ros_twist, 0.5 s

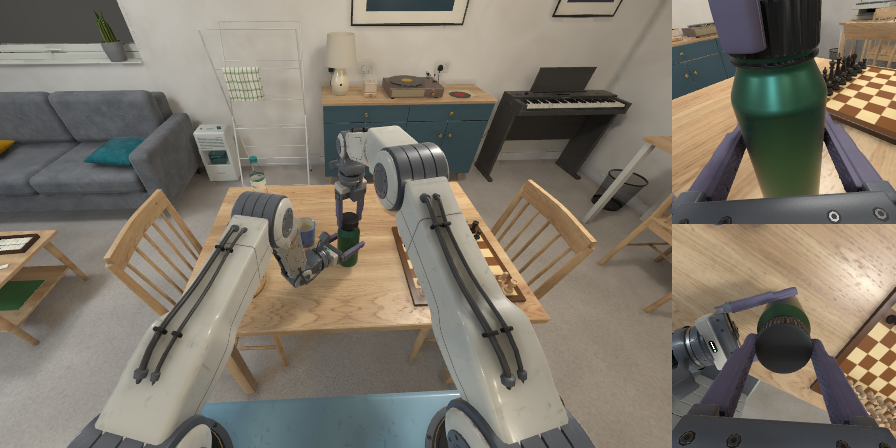R 853 -72 224, 0 0 -100, 44 -90 0, 57. L 866 -84 127, 69 -69 -21, -70 -71 0, 69. Camera 244 -4 763, 74 -3 -67, -5 -100 0

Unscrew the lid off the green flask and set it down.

right_twist: {linear: {x: 0.000, y: 0.000, z: 0.000}, angular: {x: 0.00, y: 0.00, z: 0.00}}
right_gripper: {position: 0.047}
left_twist: {linear: {x: 0.000, y: 0.000, z: 0.000}, angular: {x: 0.00, y: 0.00, z: 0.00}}
left_gripper: {position: 0.059}
